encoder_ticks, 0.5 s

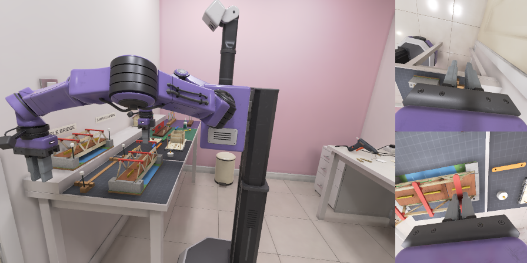R joints 115 22 62 107 86 80 49, 433 -36 144, 0 -1 -100, 7 -100 1, 11. L joints 121 56 45 79 -43 -90 -46, 559 420 162, 0 0 -100, 100 5 0, 21. Torso joints 754. Base. Camera 47 855 449, 13 -96 -25, -99 -14 5
3358,2301,2755,3267,3025,2959,2602,11,3424,2682,2562,2950,1562,1019,1523,21,754,0,0,2048

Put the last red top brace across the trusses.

3348,2288,2756,3267,3017,2949,2632,0,3424,2682,2562,2951,1562,1019,1522,21,754,0,0,2048
